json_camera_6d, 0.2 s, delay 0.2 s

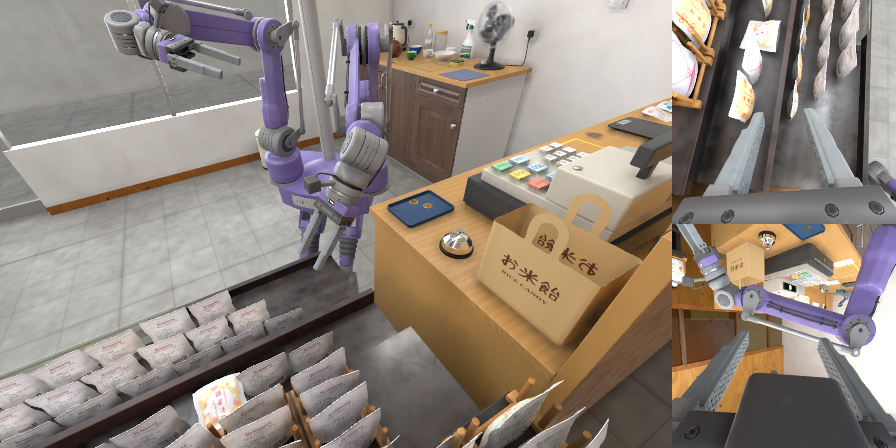R -252 -361 713, 95 32 1, 22 -68 70, 80. L -51 67 647, -43 85 30, -64 -52 56, 45. Camera 718, -7 -79 -61
{"right": {"position": [-0.252, -0.361, 0.713], "rotation": [-0.228, 0.661, 0.715, 0.218, -0.681, 0.699], "gripper": 0.080}, "left": {"position": [-0.051, 0.067, 0.647], "rotation": [-0.637, -0.049, -0.769, -0.639, -0.524, 0.563], "gripper": 0.045}}

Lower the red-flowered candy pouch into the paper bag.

{"right": {"position": [-0.252, -0.361, 0.713], "rotation": [-0.227, 0.661, 0.715, 0.217, -0.681, 0.699], "gripper": 0.080}, "left": {"position": [-0.145, 0.108, 0.671], "rotation": [-0.723, -0.091, -0.685, -0.547, -0.530, 0.648], "gripper": 0.040}}
